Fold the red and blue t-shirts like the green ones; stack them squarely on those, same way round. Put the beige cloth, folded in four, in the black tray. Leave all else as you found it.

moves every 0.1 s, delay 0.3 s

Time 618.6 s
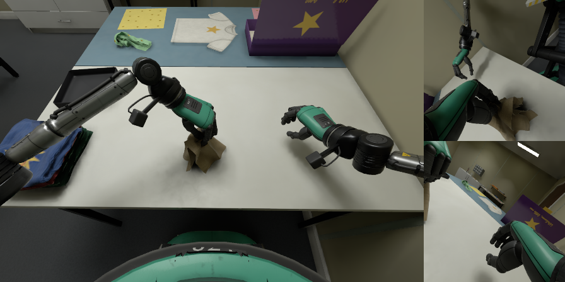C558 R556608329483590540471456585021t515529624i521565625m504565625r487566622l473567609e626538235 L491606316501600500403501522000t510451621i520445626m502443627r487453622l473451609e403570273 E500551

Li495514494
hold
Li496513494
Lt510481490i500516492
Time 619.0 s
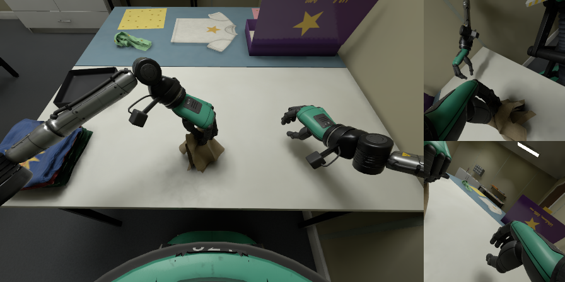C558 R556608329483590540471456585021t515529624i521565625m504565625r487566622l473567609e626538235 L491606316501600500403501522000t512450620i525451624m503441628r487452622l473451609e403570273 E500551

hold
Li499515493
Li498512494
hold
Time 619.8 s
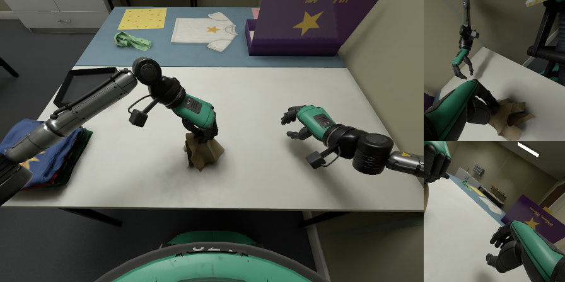C558 R556608329483590540471456585021t515529624i521565625m504565625r487566622l473567609e626538235 L491606316501600500403501523000t506450619i518451624m503440629r487451622l473451609e403570273 E500551

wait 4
L500501500
L501502500
L501503500
L501504500
L501505500
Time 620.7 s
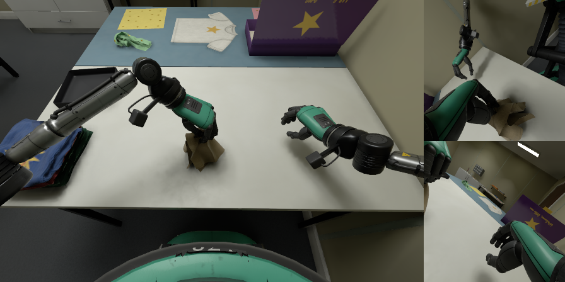C558 R556608329483590540471456585021t515529624i521565625m504565625r487566622l473567609e626538235 L491606316501600500403501523000t506450619i518451624m503440629r487451622l473451609e404571273 E500551

L502505500
L502505500
L501506500
L501506501
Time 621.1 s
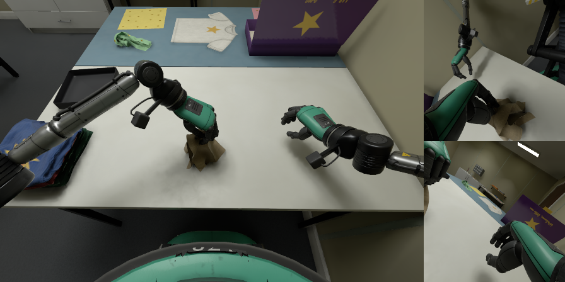C558 R556608329483590540471456585021t515529624i521565625m504565625r487566622l473567609e626538235 L491608316501600500403501523000t506450619i518451624m503440629r487451622l473451609e404571273 E500551

L502506501
L502506500
L502506500
L501505500
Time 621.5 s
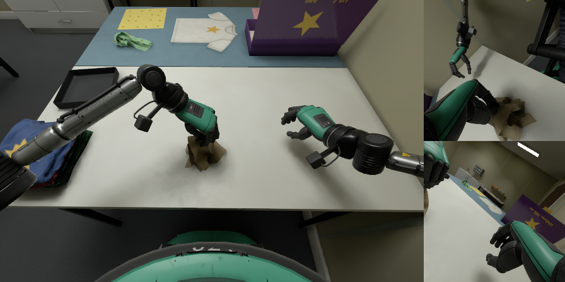C558 R556608329483590540471456585021t515529624i521565625m504565625r487566622l473567609e626538235 L492610316501600500403501522000t506450619i518451624m503440629r487451622l473451609e404572273 E500551

L501504500
L501504500
L501503500
hold
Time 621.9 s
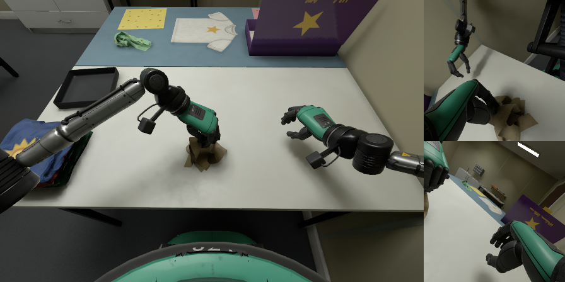C558 R556608329483590540471456585021t515529624i521565625m504565625r487566622l473567609e626538235 L493612316501600500403501523000t506450619i518451624m503440629r487451622l473451609e405573273 E500551

hold
hold
hold
hold
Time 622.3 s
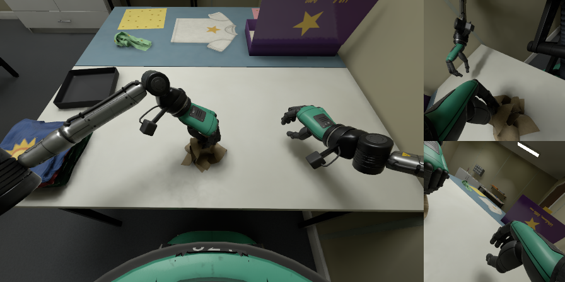C558 R556608329483590540471456585021t515529624i521565625m504565625r487566622l473567609e626538235 L493614316501600500403501523000t506450619i518451624m503440629r487451622l473451609e406573273 E500551

L500501500t512485493i501511495m502514493r500500499l499498500
L500502500t510501500i502499499m501504496r500490501l499492501
L500502500t509520504i503487501m501494496r500485500l498479501
L500502500t509527505i502482502m501491497r500484500l499481500
L500502500t510529506i501480502m501490498r501491499l501487499
L500502500t503515502i500488501m500494500r501492499l502494499
L500502500t500504500i500495500m500498500
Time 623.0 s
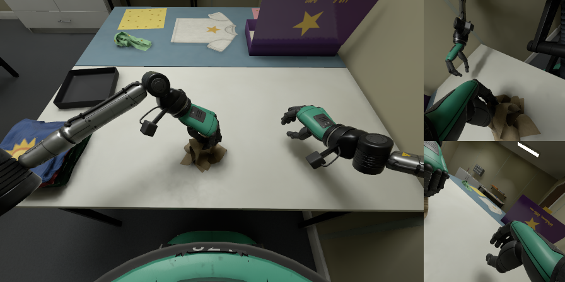C558 R556608329483590540471456585021t515529624i521565625m504565625r487566622l473567609e626538235 L493614316501600500403501522002t510458621i520445624m504437625r487440623l471437611e406573273 E500551

L500502500t499499500r500496500
Lt499498500
L500499500
L498490500500498499500t500499500
